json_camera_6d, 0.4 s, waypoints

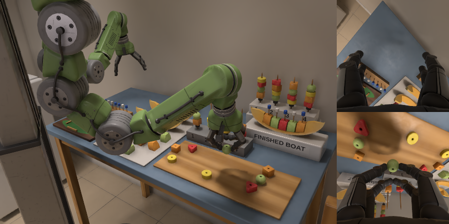R 180 93 863, 21 67 72, -94 -7 34, 21, tips 19 -18 146, 18 19 146, -18 6 142, -18 -7 142. L -194 -219 1454, 16 79 59, 98 -19 -1, 126, tips 18 74 147, 18 -74 147, -18 -74 147, -18 74 147. Base. Camera 583, -8 -90 -43
{"right": {"position": [0.180, 0.093, 0.863], "rotation": [-0.277, 0.742, -0.611, -0.938, -0.071, 0.339], "gripper": 0.021, "thumb": [0.019, -0.018, 0.146], "index": [0.018, 0.019, 0.146], "middle": [-0.018, 0.006, 0.142], "ring": [-0.018, -0.007, 0.142]}, "left": {"position": [-0.194, -0.219, 1.454], "rotation": [-0.102, -0.576, 0.811, 0.982, -0.190, -0.012], "gripper": 0.126, "thumb": [0.018, 0.074, 0.147], "index": [0.018, -0.074, 0.147], "middle": [-0.018, -0.074, 0.147], "ring": [-0.018, 0.074, 0.147]}, "base": [0.000, 0.000, 0.000]}

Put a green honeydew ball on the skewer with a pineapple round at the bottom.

{"right": {"position": [0.196, -0.037, 0.940], "rotation": [-0.489, 0.716, -0.499, -0.821, -0.185, 0.540], "gripper": 0.006, "thumb": [0.019, -0.007, 0.142], "index": [0.018, 0.003, 0.141], "middle": [-0.018, 0.004, 0.141], "ring": [-0.018, -0.004, 0.141]}, "left": {"position": [-0.194, -0.219, 1.454], "rotation": [-0.102, -0.575, 0.811, 0.982, -0.191, -0.012], "gripper": 0.126, "thumb": [0.018, 0.074, 0.147], "index": [0.018, -0.074, 0.147], "middle": [-0.018, -0.074, 0.147], "ring": [-0.018, 0.074, 0.147]}, "base": [0.000, 0.000, 0.000]}
